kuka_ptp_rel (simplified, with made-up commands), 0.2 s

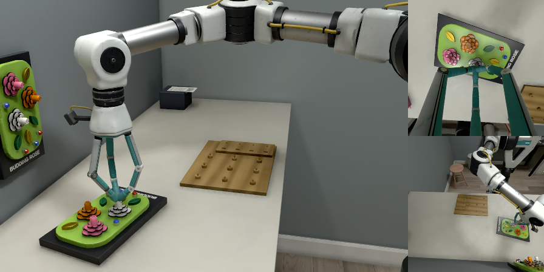R joints 101 20 -103 72 -82 81 -17, 620 -13 850, 1 0 -100, -38 -92 0, 0, tips 0 -4 198, 2 2 197, -4 1 197. Torso joints 275. Base. Camera 243 655 1260, 25 -90 -35, -96 -27 -1

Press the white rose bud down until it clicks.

PTP_REL {A1 1.19, A2 -0.36, A3 0.65, A4 -0.17, A5 0.74, A6 1.32, A7 0.13}
SET_thumb({thumb_x 0.0, thumb_y -16.0, thumb_z 7.0})
SET_index({index_x 18.0, index_y 10.5, index_z 11.0})
SET_middle({middle_x -17.5, middle_y 10.5, middle_z 10.5})
